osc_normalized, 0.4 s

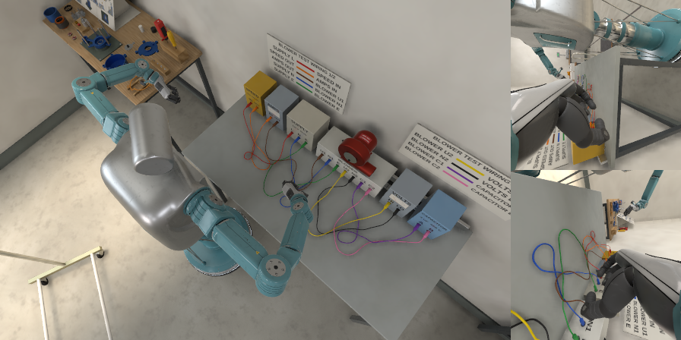R 392 -355 137, 64 1 -77, -1 100 0, 22, tips 17 21 107, 17 73 107, 6 43 74. L 380 424 140, 58 -27 -77, 42 91 0, 13, tips 17 -27 107, 17 -67 108, 6 -44 74. Base. Camera 22 -631 1358, 23 35 -91, 68 -72 -11

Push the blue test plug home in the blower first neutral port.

done
